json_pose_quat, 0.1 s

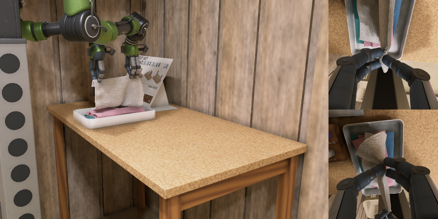R 420 -39 1003, 3 -2 -100, -15 -99 1, 0, tips 0 -7 142, 12 9 145, -12 9 145. L 262 -13 994, 2 2 -100, -15 -99 -3, 0, tips 0 7 141, 12 -9 145, -12 -9 144. Base. Camera -425 -1172 1167, 66 72 -22, 74 -68 1
{"right": {"position": [0.420, -0.039, 1.003], "rotation": [0.007, 0.997, -0.075, 0.014], "gripper": 0.000, "thumb": [0.000, -0.007, 0.142], "index": [0.012, 0.009, 0.145], "middle": [-0.012, 0.009, 0.145]}, "left": {"position": [0.262, -0.013, 0.994], "rotation": [0.013, -0.997, 0.075, -0.011], "gripper": 0.000, "thumb": [0.000, 0.007, 0.141], "index": [0.012, -0.009, 0.145], "middle": [-0.012, -0.009, 0.144]}, "base": [0.000, 0.000, 0.000]}

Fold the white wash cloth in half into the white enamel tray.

{"right": {"position": [0.420, -0.047, 0.982], "rotation": [0.007, 0.997, -0.075, 0.015], "thumb": [0.000, 0.010, 0.133], "index": [0.012, -0.006, 0.138], "middle": [-0.012, -0.006, 0.137]}, "left": {"position": [0.261, -0.021, 0.972], "rotation": [0.008, -0.997, 0.075, -0.011], "thumb": [0.000, -0.009, 0.133], "index": [0.012, 0.006, 0.138], "middle": [-0.012, 0.006, 0.137]}}
